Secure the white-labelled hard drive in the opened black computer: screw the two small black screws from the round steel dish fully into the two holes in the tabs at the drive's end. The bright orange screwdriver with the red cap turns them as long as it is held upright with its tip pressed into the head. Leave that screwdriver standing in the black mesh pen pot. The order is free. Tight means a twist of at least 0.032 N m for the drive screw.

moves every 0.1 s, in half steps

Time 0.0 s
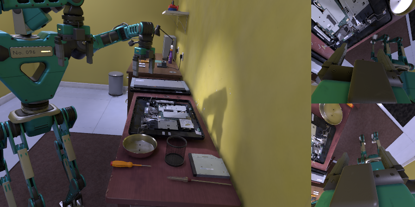C522 R433545436500600500429500429094e376503391 L491568507500600500429500429094e457525571

hold
L500502500
L504506499500506500500
L510514498501514498500
L515526494503522495500e513520495
L519536493503530493500e515528494
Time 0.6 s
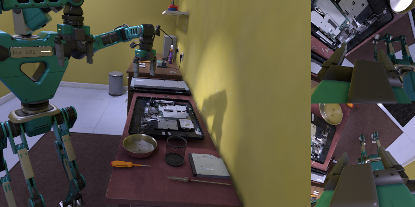C522 R433545436500600500429500429094e376503391 L493571506502600501423502437094e459527571

L524544490504538491500e515530494
L527552483506548488500e520536489
L528558479507556488500e523546486
L529562473507564488500e525550484
L527564465511570487500
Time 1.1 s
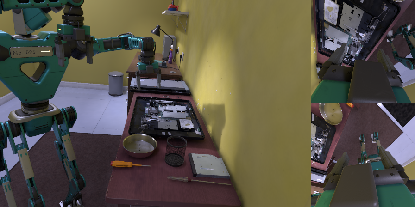C522 R433545436500600500429500429094e376503391 L500586501513599503403513480094e464538567

L524566455512578483500
L519566448514582482500
L515562441518584479500e524554463
L511558432519588477500
L505550423519590477500
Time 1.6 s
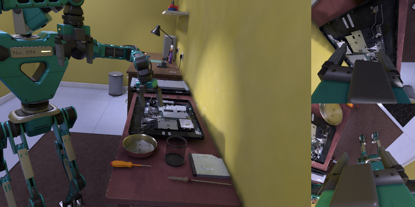C522 R433545436500600500429500429094e376503391 L505604486532595500423526558094e471554558

L497546418521588477500
L493536415520586473500
L486528413520582471500
L480520416520576471500
L475514422518570471500
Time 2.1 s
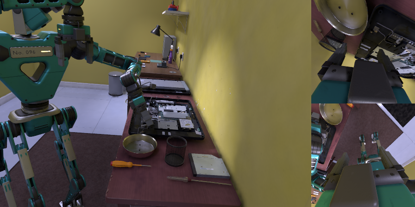C522 R433545436500600500429500429094e376503391 L502613463550585485495520598094e475568544

L472508426516562472500
L474502434513554474500
L477500446511544479500
L480500457508534484500
L483500471506524488500
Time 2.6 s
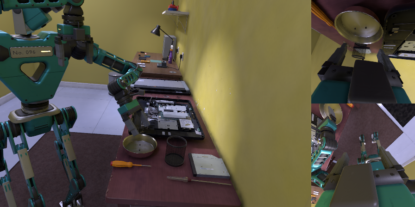C522 R433545436500600500429500429094e376503391 L496614447557576470542504591094e476573535

L490500484503514493500
hold
hold
hold
L500504500500500500460
L502510501500500500460
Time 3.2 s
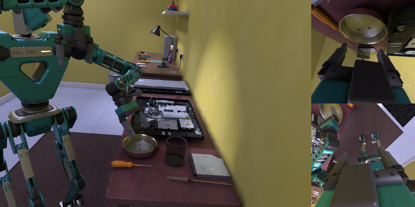C522 R433545436500600500429500429094e376503391 L494615444558574466550500587094e476574535

L504520501500500500460
L505528503500500500460
L503534503500500500460
L505534503500500500460
L504532501500500500460
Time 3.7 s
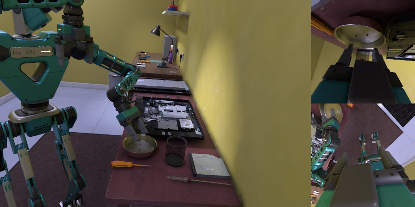C522 R433545436500600500429500429094e376503391 L496622444558574466550500587056e475576535

L505532503500500500468
L505530503
L502530501
L502524501
L500518500
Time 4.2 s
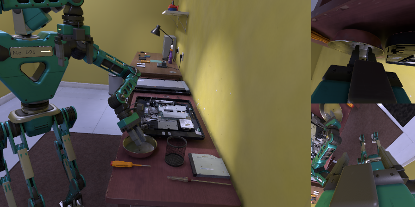C522 R433545436500600500429500429094e376503391 L497630445558574466550500587024e473578536

L500512500
L500508500
L500504500
hold
hold
hold
hold
L500506500
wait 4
L500502500
L500498500
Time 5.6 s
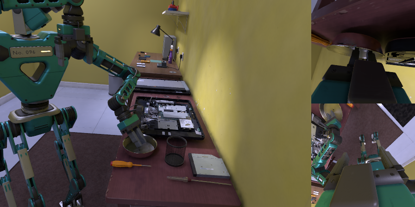C522 R433545436500600500429500429094e376503391 L497632445558574466550500587024e473579535

L500496502
L501494504
hold
hold
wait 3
L498500500500500500497
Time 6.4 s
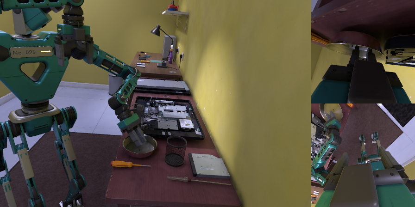C522 R433545436500600500429500429094e376503391 L497631445558574466550500587024e473578536

hold
L500500500
L500500500500500500497
hold
L500500500500500500497
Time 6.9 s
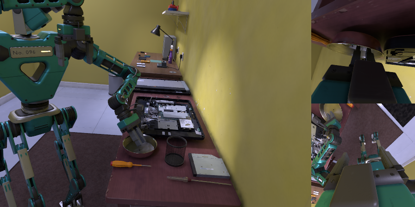C522 R433545436500600500429500429094e376503391 L496631445558574466550500587015e473578536

hold
L500500500500500500497
hold
L500500500500500500497
hold
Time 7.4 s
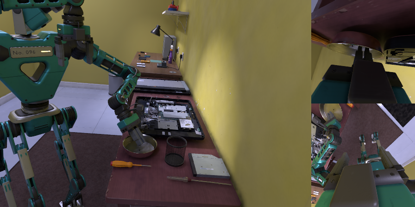C522 R433545436500600500429500429094e376503391 L496631445558574466550500587009e473578536

L500500500500500500497
hold
hold
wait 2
R504510491499498496500 L500496500500500500496
R510524479498494492500 L500492500500500500497
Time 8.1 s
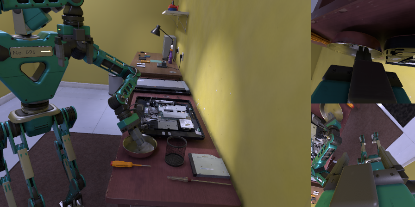C522 R433546435501600500430501429094e376503390 L496631445558574466550500586004e473578536

R516544463495488487500 L502486500
R523564449493482481500 L502484500500500500508
R530580435492476475500 L500480500
R536592424491474471500 L498474500
R537596421491472469500 L500468500
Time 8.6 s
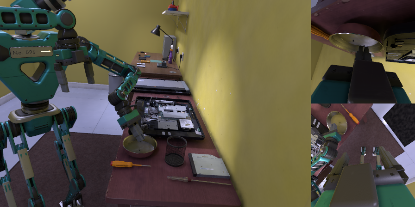C522 R440565420521598495445508417094e370514378 L496626445558574466550500586005e474576536

R537594421491472469500e460560450 L504466501
R538594423491474469500e457562455 L507466503
R538594423491474469500e458568461 L510466506500500500508
R538594423490472467500e459574466 L514470507
R538592423490472467500e456574471 L516474507
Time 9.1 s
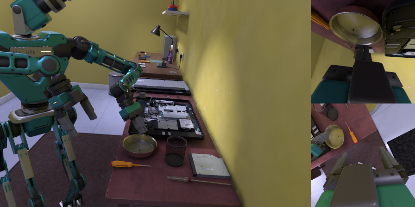C522 R451591399550586497473512405094e359533366 L499616446558574466550500586005e476572538

R535594422491474469500 L512482506
R536592424491474469500 L507490504
R532580433491476471500
R526568443493482477500 L502498500
R519546459494488483500
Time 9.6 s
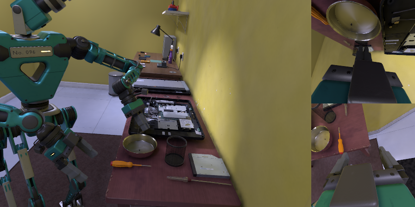C522 R459615380571570505499508400094e352551363 L501613447558574466550500587005e476570539

R513526474495492489500
R507510488
hold
hold
hold
hold
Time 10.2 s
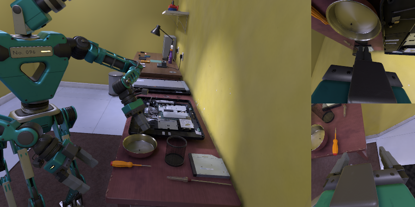C522 R461618377574567506503506400094e353553363 L501613447558574466550500587005e476570539

L505500503501492498500
L514500509501482496500
L528500516501466494500
L540500521500454492500
L545498526502446489500
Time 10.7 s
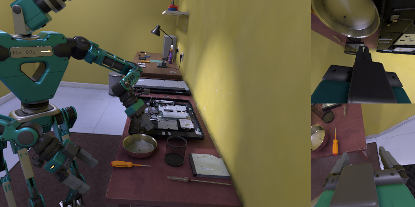C522 R461618377574567506503506400094e353553364 L506614450567572482528498596005e476574534

L546498528501444487500
L546498528501444487500
L546498528501442487500
L545498526501442487500
L545498526502444489500
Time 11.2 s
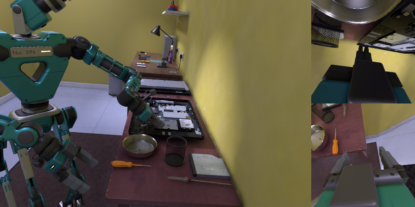C522 R461618377574567506503506400094e353553364 L519613458574563522473497596005e476579520

L543498525502446489500
L538500522502452489500
L528500516500464492500
L517500510501478496500
L507498504500490498500
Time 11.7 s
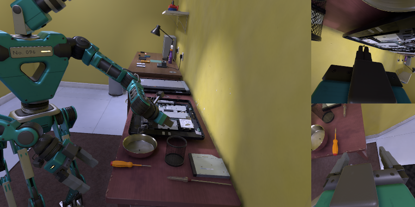C522 R461618377574567506503506400094e353553364 L528613464564558551438499578005e475580507

hold
L500500500500500500500
hold
hold
L507504504498496499500
L515508511495488497500
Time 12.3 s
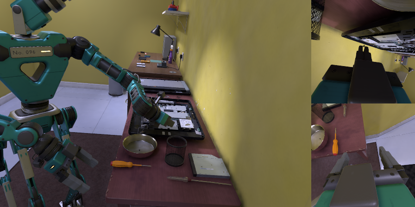C522 R461618377574567506503506400094e353553364 L530613464563558553435501576005e475580506

L525512521492478494500
L537516528488470491500
L545520533485464489500
L547522534485462489500
L545522533486466491500
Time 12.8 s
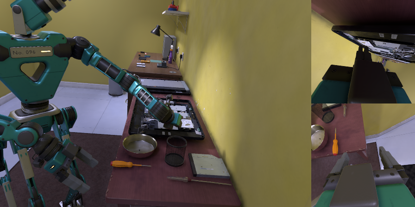C522 R461618377574567506503506400094e353553364 L541619473549560563415515551005e475579501

L540522530488472493500
L535520525493484496500
L527520518497492497500
L519516512
L512510509
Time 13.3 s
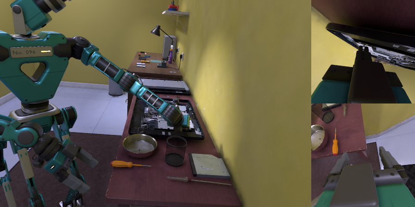C522 R461618377574567506503506400094e353553364 L548624478543561566410521539005e474577494

L507506504
hold
hold
hold
hold
L503498505
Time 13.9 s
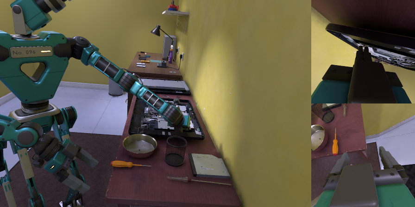C522 R461618377574567506503506400094e353553364 L549624479544561566411521540005e474576494

L508498508
L513496511
L516496515
L516500515
L513506513
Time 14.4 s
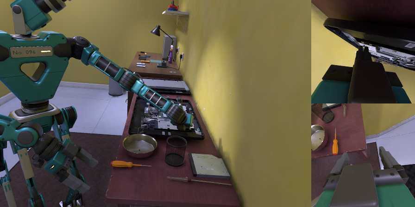C522 R461618377574567506503506400094e353553364 L553624482543561566411521540005e475575494

L510508508
L505508505
L502504501
hold
hold
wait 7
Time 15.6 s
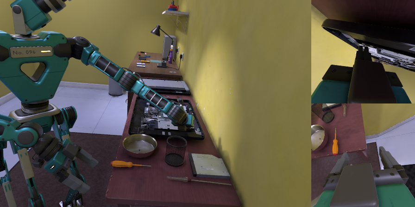C522 R461618377574567506503506400094e353553364 L554625483544561566411521540005e475575493

L497500503
L494500508
L487502515
L484502518
L484504518
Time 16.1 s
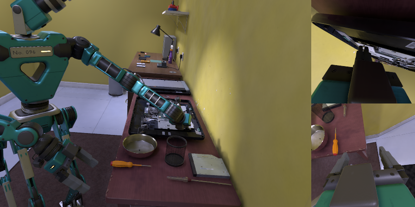C522 R461618377574567506503506400094e353553364 L551625487544561566411521540005e475578500

L487506515
L492506510
L497506505
hold
hold
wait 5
